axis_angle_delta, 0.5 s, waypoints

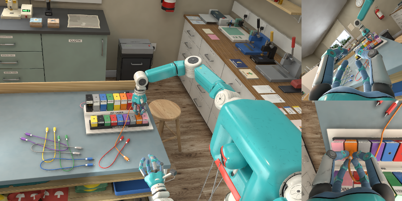R 362 -598 91, -2 6 -100, 71 -70 -6, 12, tips 0 -18 122, 11 0 123, 0 7 121, -11 0 121. L 417 -149 181, 8 -96 25, -100 -9 1, 30, tips 0 22 124, 22 0 123, 0 -22 123, -22 0 123. Base. Camera 740 727 1123, -26 -78 -56, -96 23 12

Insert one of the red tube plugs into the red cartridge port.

right position: 0.0 0.1 1.6; rotation: -0.98 0.21 0.02 0.3; gripper: 3.7; thumb: 0.0 -0.8 0.0; index: 1.5 0.0 0.0; middle: 0.0 1.9 0.2; ring: -1.4 0.0 0.2
left position: 0.0 0.0 0.0; gripper: 3.0; thumb: 0.0 0.0 0.0; index: 0.0 0.0 0.0; middle: 0.0 0.0 0.0; ring: 0.0 0.0 0.0
base: 0.0 0.0 0.0
